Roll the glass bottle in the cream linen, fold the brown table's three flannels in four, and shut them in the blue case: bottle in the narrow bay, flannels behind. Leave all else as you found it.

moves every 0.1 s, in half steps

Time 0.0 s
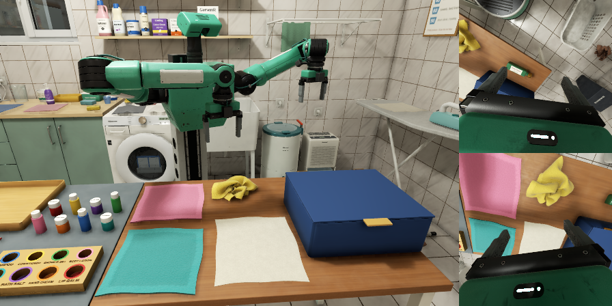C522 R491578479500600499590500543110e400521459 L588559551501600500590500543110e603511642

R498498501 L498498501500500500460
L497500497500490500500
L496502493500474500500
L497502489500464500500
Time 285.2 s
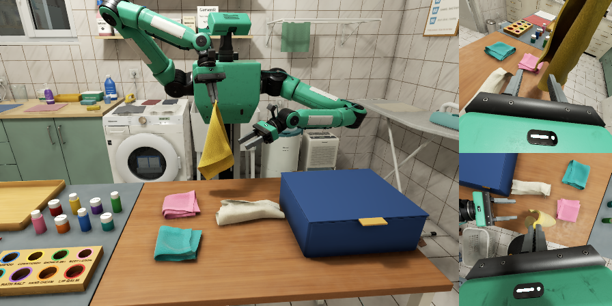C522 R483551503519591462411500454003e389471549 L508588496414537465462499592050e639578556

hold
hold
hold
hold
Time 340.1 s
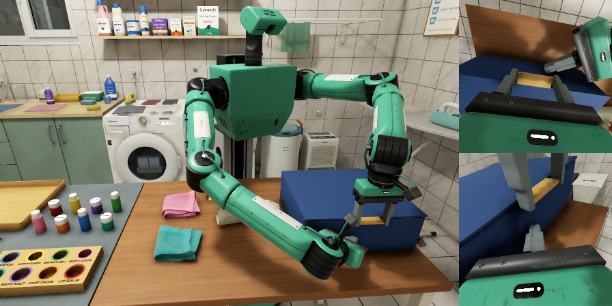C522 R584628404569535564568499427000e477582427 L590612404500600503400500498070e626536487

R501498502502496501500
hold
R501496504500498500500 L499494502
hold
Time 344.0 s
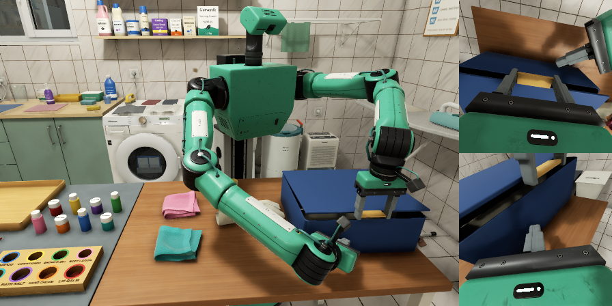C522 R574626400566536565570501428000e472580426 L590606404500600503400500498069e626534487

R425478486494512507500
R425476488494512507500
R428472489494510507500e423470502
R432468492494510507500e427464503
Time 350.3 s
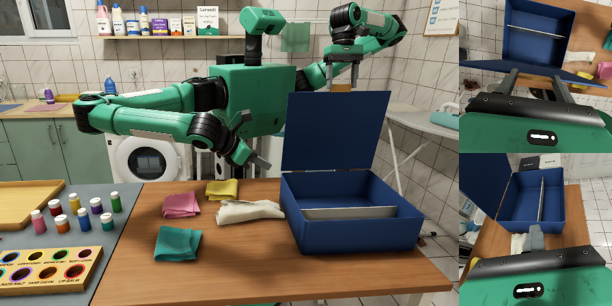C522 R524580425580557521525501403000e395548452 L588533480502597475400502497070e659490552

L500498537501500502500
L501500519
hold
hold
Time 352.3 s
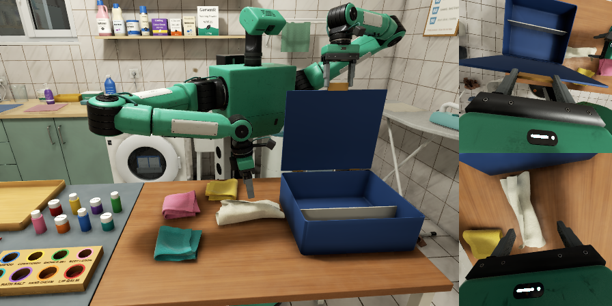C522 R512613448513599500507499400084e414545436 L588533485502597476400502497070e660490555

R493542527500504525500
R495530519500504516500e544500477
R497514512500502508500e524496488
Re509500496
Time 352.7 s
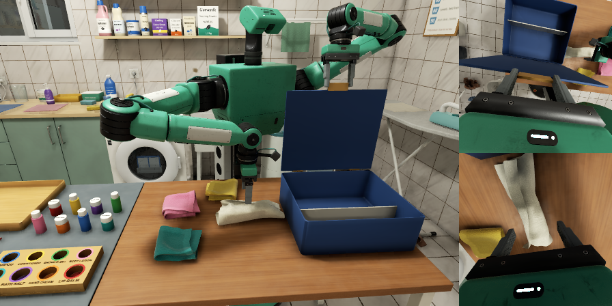C522 R511621452500600500505500400084e423546431 L588533485502597476400502497069e661490555

hold
hold
R501512504500496500500
R500530506501492498500
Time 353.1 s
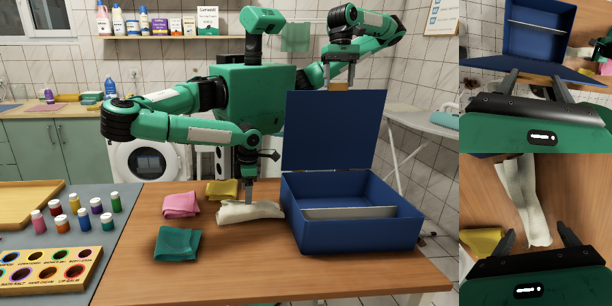C522 R510622452499600500506500400084e423546431 L588533485502597476400502497069e661490555

R500544506501488498500
R500550506500488500500
R502554507500492500500
R500554506
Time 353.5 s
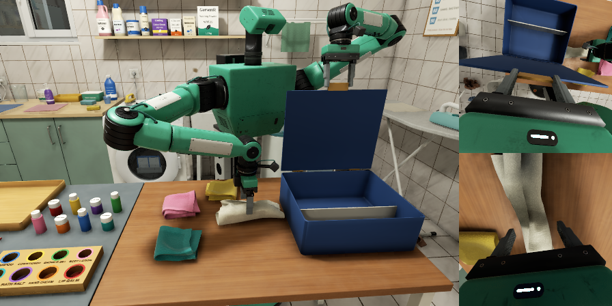C522 R511633453500600500514500401084e425552430 L588533485502597476400502497069e661490555

R499542504
R499528504
R499512502
hold
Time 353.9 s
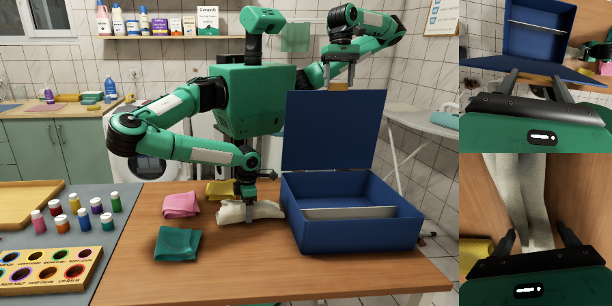C522 R510640454500600500514500401084e426556430 L588533485502597476400502497069e661490555

hold
R501498502500500500492
hold
R499498502500500500492
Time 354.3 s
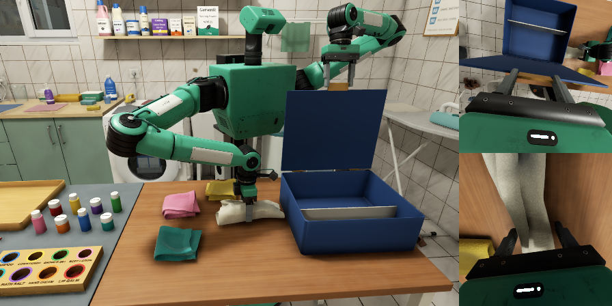C522 R511640454500600500514500401070e426556430 L588533485502597476400502497069e661490555

R499498502
R501498502500500500492
hold
R499498502498500499492
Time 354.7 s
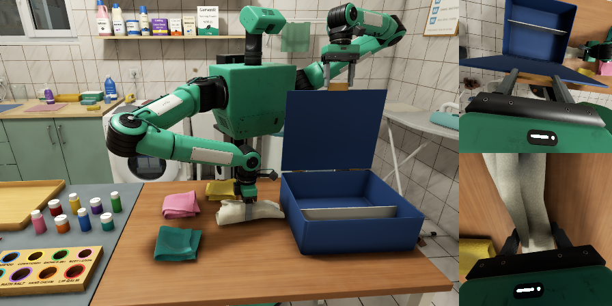C522 R511640454500600500514500401054e426556430 L588533485502597476400502497069e661490555

hold
R499500502500500500492
hold
R502498501500500500492
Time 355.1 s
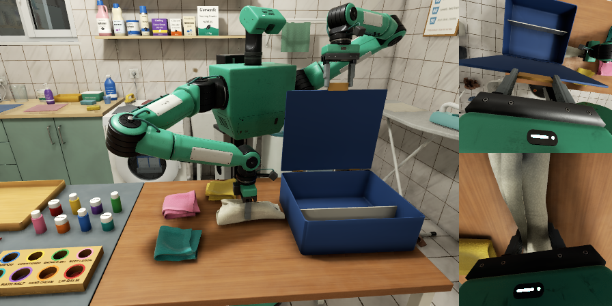C522 R510640454500600500514500401046e426556430 L588533485502597476400502497069e661490555

hold
hold
R499500502
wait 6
R498480501e496484499
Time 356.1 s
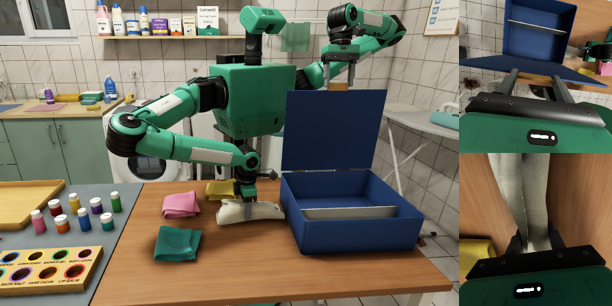C522 R511640454500600500514500401046e426556430 L588533485502597476400502497069e661490555

R494458500e487474503
R493436502500502500500e486468507
R494420500e483460508
R497412497
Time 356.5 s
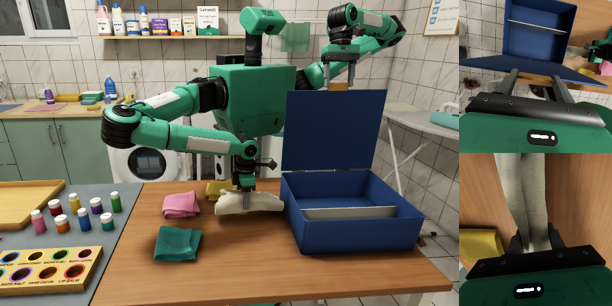C522 R509628453500600500513500401046e422549431 L588533485502597476400502497069e660490555

R502412494499502502500
R504414493
R506422487500502500500
R511438482
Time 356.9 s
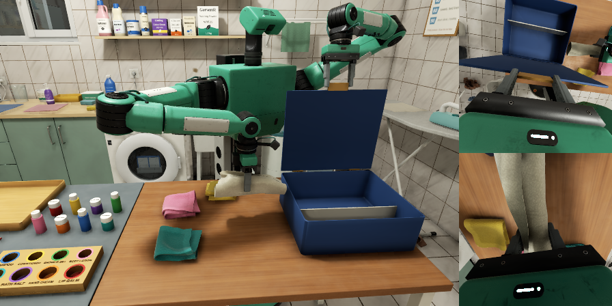C522 R510609451500600500512500401046e420541433 L588533485502597476400502497069e661490555

R518454478500502500500e514472495
R534466472500504500500
R551470464498504499500
R567474458498504499500
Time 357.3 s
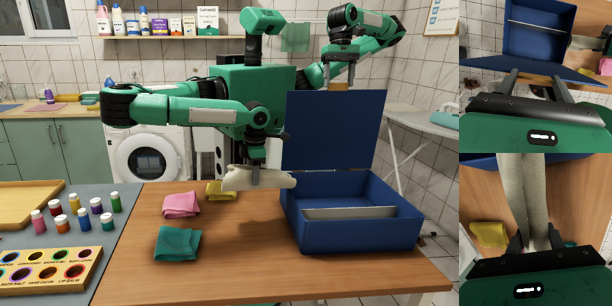C522 R517601445500600500510500400046e426536430 L588533485502597476400502497069e660490555

R576480456500504500500
R577486459500504500500
R577490461498504499500
R573494468e571490482
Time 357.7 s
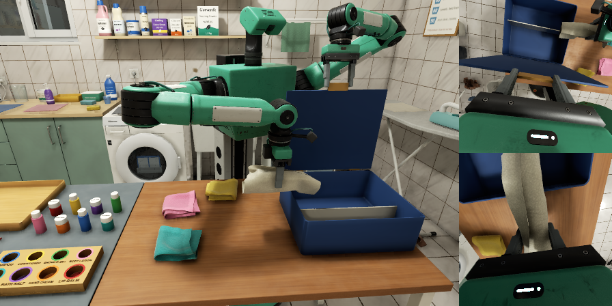C522 R534598435499600501507501400046e442535424 L588533485502597476400502497069e660490555

R572496472498502499500
R571496474498504499500
R573498476
R574498479501502498500
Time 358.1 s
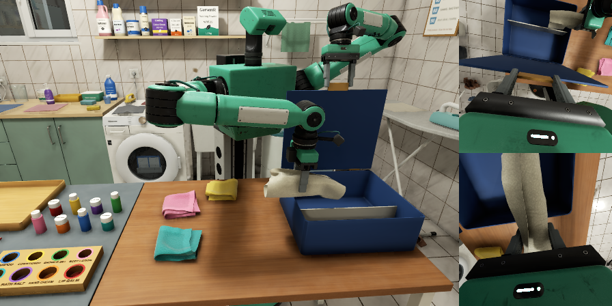C522 R550598428499600500504500400046e458534422 L588533485502597476400502497069e660490555

R576498479
R575500483498502499500
R573500489498502499500
R572502493
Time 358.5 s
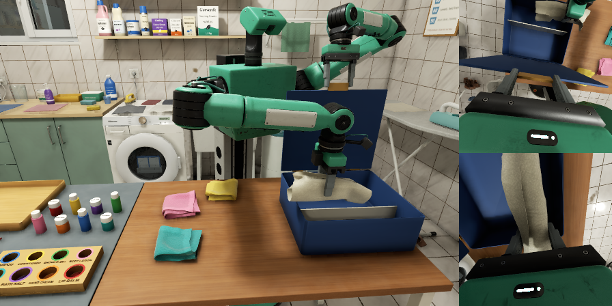C522 R567599424500600500503500400046e475535421 L588533485502597476400502497069e660490555

R574506495
R573514497500502500500
R568518500
R555518502
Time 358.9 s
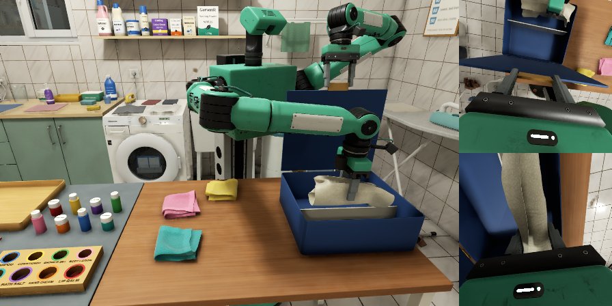C522 R583602423499600501502501400046e491538423 L588533485502597476400502497069e660490555

R539512502
R516504500
hold
R498496501
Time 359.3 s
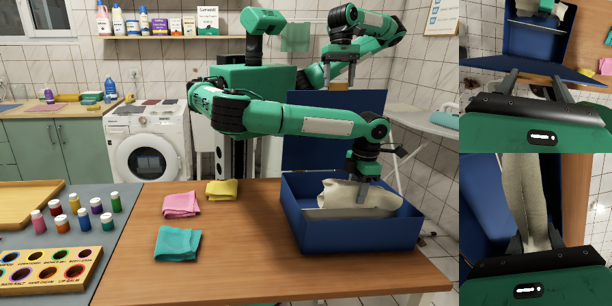C522 R588605423499600501502501400046e496540424 L589533485502597476400502498070e660490555

hold
hold
hold
R498496501
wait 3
R498510501e502502501
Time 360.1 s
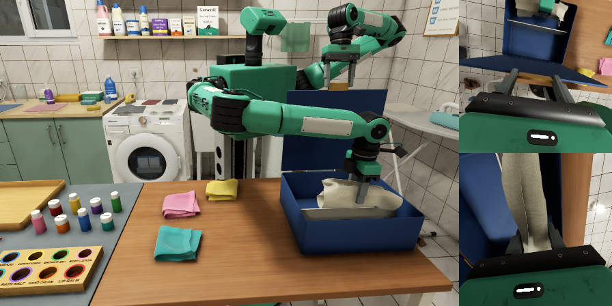C522 R588605423499600500502500400046e496540424 L589533485502597476400502498070e660490555

R498526501
R498540501
R498548501498500499500
R499552502
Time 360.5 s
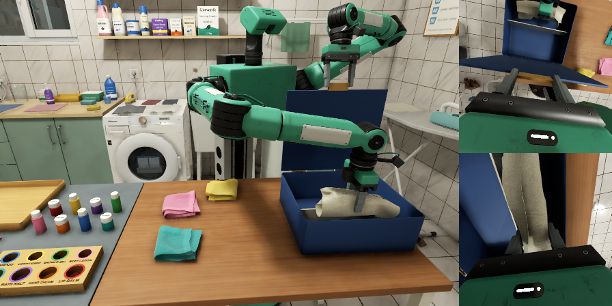C522 R588613423500600500502500400046e497544424 L589533485502597476400502498070e661490555

R499552502
R499552502
R498552501
R498552501
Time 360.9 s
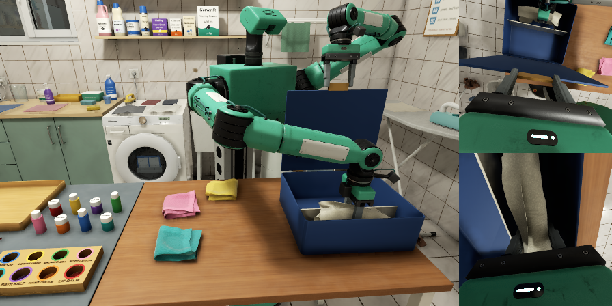C522 R588626423500600500502500400046e498550425 L589533485502597476400502498070e660490555

R499548502501500498500
R499538502
R498524501
R498510501
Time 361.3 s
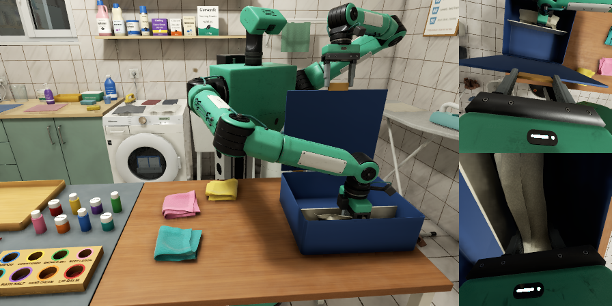C522 R588635423500600500502500400046e499556425 L589533485502597476400502498070e661490555

hold
hold
R500498500
R500502500
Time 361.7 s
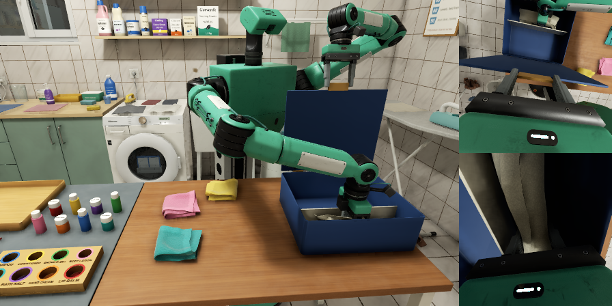C522 R588636422500600500502500400046e499556425 L589533485502597476400502498070e661490555

R499504502
R498506501498498499500
R498508501
R499508502500500500500
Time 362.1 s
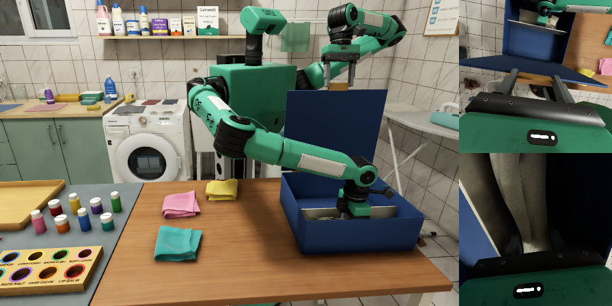C522 R588638422501600499503499400046e499557425 L589533485502597476400502498070e661490555

R499508502
R499508502
R498496501 L498496501500500500500
hold
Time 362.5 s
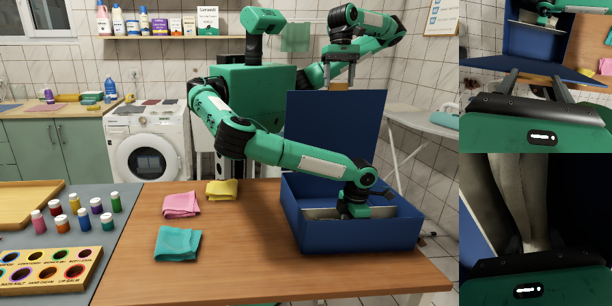C522 R589639422500600499503499400046e499558426 L589533485502597476400502498070e661490555

hold
hold
hold
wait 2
R498500501500500500516
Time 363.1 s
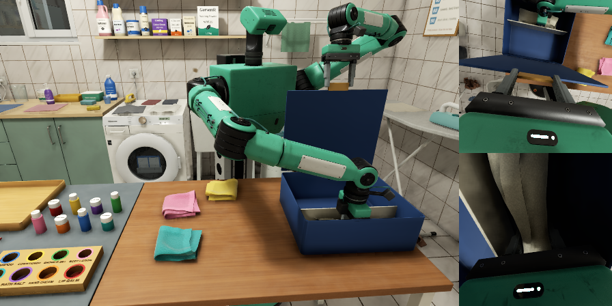C522 R589639422500600500503500400046e499558425 L589533485502597476400502498070e660490555

hold
hold
hold
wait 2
R498484501
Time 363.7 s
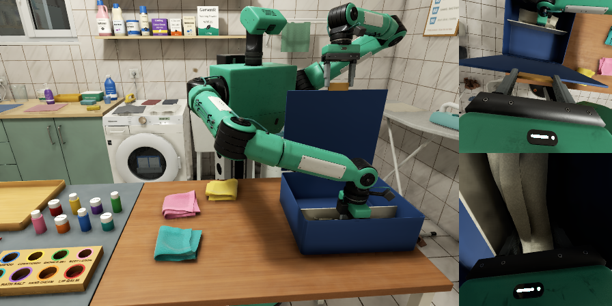C522 R589639422500600500503500400062e499558426 L589533485502597476400502498070e660490555

R498470501
R498456501
R499448502
R499442502
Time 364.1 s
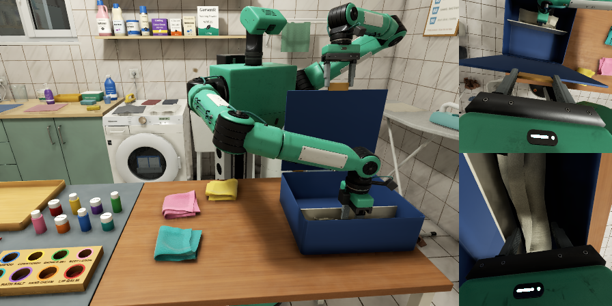C522 R589629423500600500503499400062e498553425 L589533485502597476400502498070e660490555

R496444501
R496444499
R496444501
R496444501
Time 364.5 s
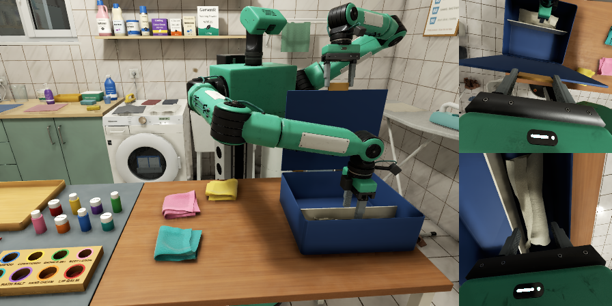C522 R588617422500600500503500400062e496547424 L589533485502597476400502498070e660490555

R494446500
R491444502
R486446505
R481448503
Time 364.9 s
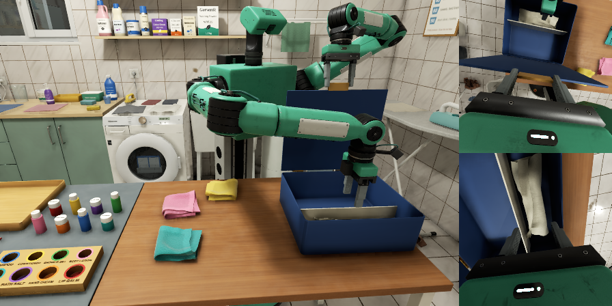C522 R586605423500600499503499400062e494541424 L589533485502597476400502498070e660490555

R476452504
R478460504
R482474504
R491486504
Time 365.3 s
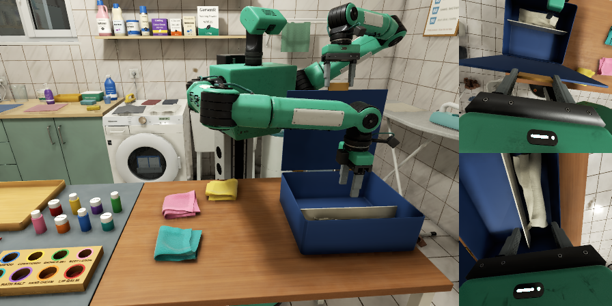C522 R582598423500600500503500400062e489536423 L589533485502597476400502498070e660490555

hold
hold
hold
R471494500499500502518
R442490499
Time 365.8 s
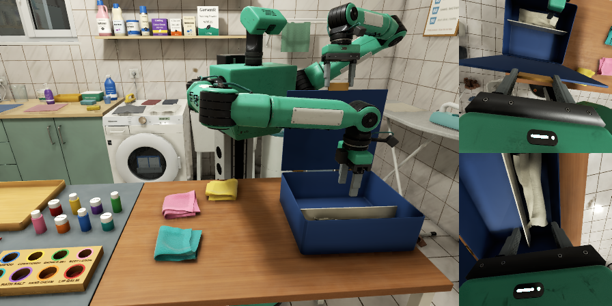C522 R580597423500600499503500400068e487536423 L589533485502597476400502498070e660490555

R418488497
R404490497e411490493
R399490498
R397492497502500501500
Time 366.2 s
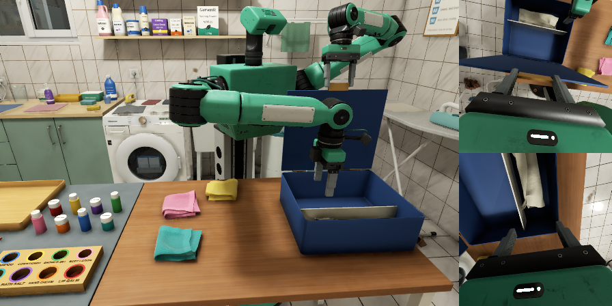C522 R560595422500600499503499400080e468533421 L589533485502597476400502498070e661490555

R399494498
R397496497
R399498498
R399498498
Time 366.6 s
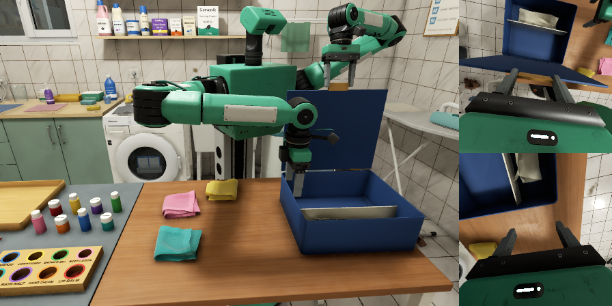C522 R538595422500600500503500400080e445535424 L589533485502597476400502498070e661490555

R400500496e410502528
R400502496500498500500e408506533
R397506497e409512540
R395512499e409514546
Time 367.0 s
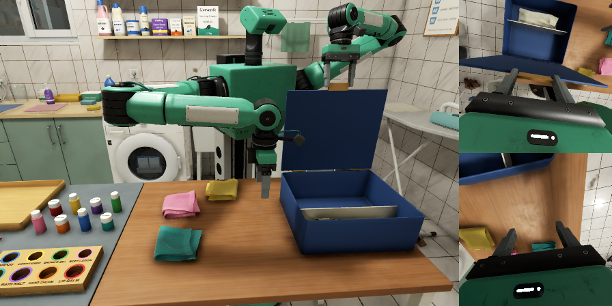C522 R519595421500600500504500400080e424536431 L589533485502597476400502498070e661490555

R397516499
R399518498
R399522498499498502500
R403524499
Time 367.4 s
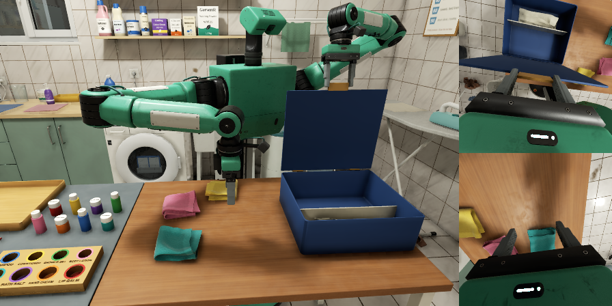C522 R493600420500600500504500400080e403541444 L588533485502597476400502497070e660490555

R407526498
R411530499
R416536498
R418546497
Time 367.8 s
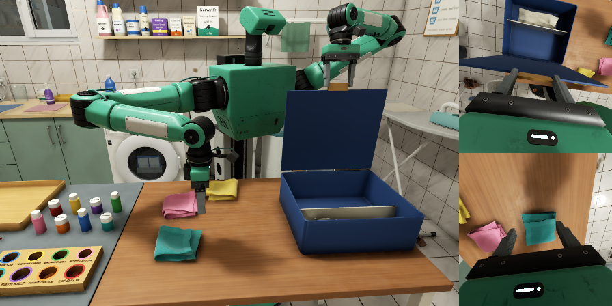C522 R475606419500600500505500400080e389546459 L588533485502597476400502497070e660490555

R422558498
R430564500
R446554500500500500500
R465538501
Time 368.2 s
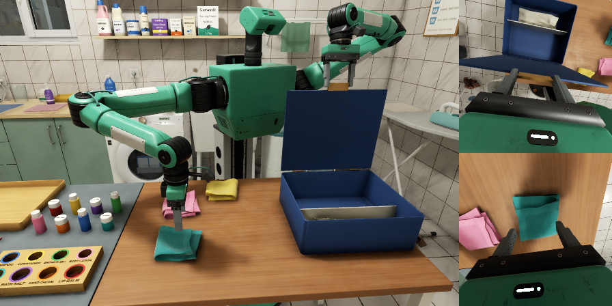C522 R458621418500600500505500400080e382548469 L588533485502597476400502497070e660490555

R484518500
hold
hold
hold
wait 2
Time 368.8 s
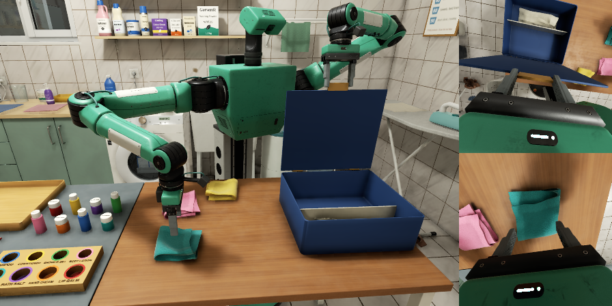C522 R455623418500600500505500400080e382548470 L588533485502597476400502497070e660490555

R503496503
hold
hold
hold
R499516502500504500500
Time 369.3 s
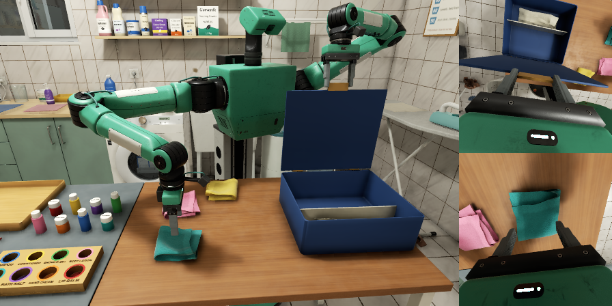C522 R456623418500600500505500400080e382548470 L588533485502597476400502497070e660490555

R498536501500508500500
R496542501500508500500
R496540501498508499500
R498540501498508499500
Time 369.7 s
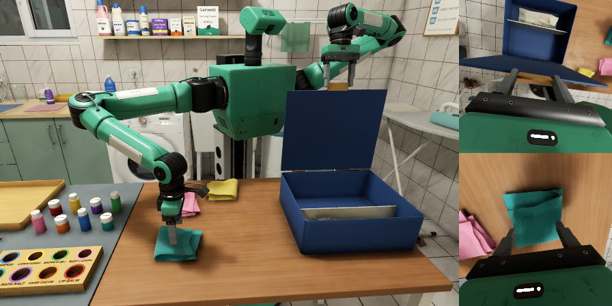C522 R455631418500600500499500400080e383549469 L588533485502597476400502497070e660490555

R498538501500508500500
R498522501
hold
hold
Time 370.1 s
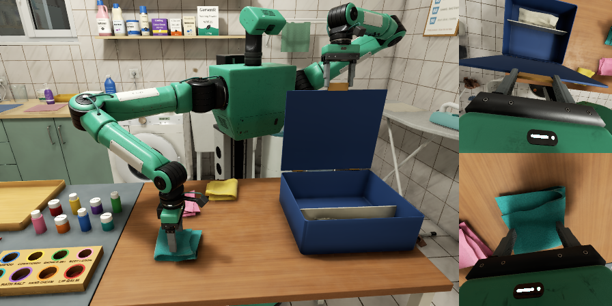C522 R455638418500600500495500400080e384550467 L588533485502597477400502497070e660490555

hold
R499500502
R499508502
R501512502
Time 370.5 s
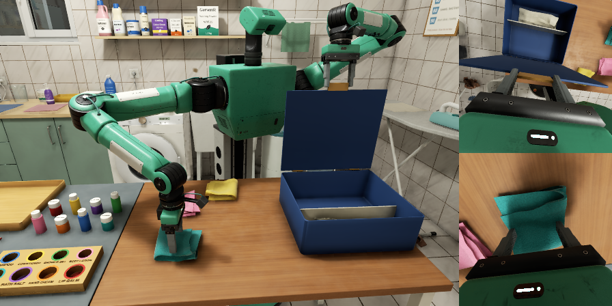C522 R455639418500600500495500400080e384550467 L588533485502597477400502497070e660490555

R501512502
R501512502
R499508504
R499504504
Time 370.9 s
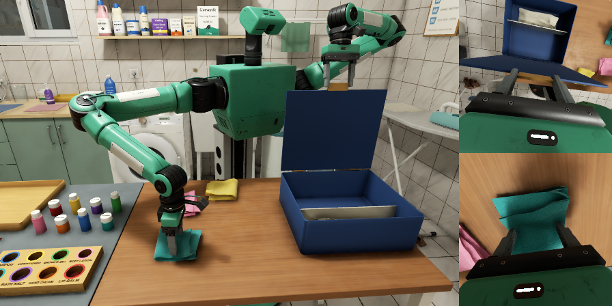C522 R455641418500600500495500400080e384550466 L588533485502597476400502497070e660490554

hold
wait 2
R499504502500500500495
hold
hold
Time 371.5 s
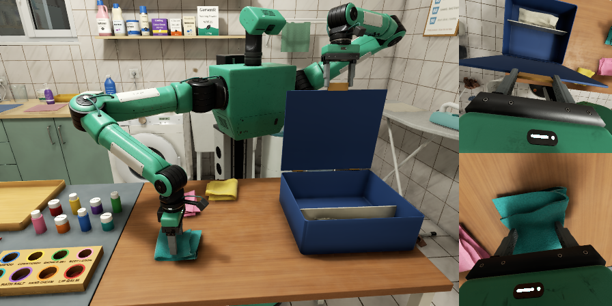C522 R455641417500600500495500400075e384550466 L588533485502597476400502497070e660490554

R501504504500500500495
hold
R499504504500500500495
hold
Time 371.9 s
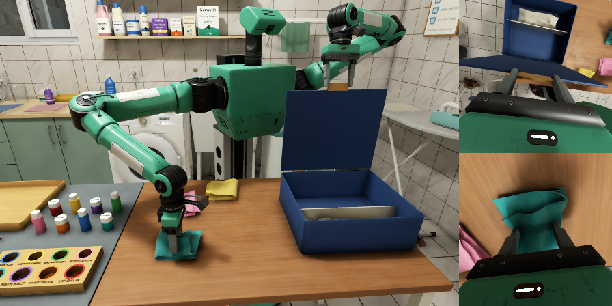C522 R455641418500600499495499400066e384550467 L588533485502597476400502497070e660490554

R499504504502500501495
hold
R499504504500500500495
hold
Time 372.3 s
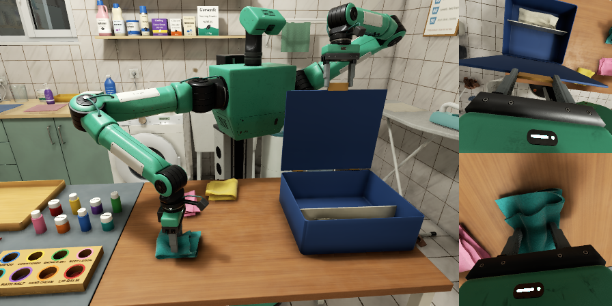C522 R455641418500600500495500400057e384550466 L588533485502597476400502497070e660490554

R499504504500500500495
hold
R499506504502500501495
hold
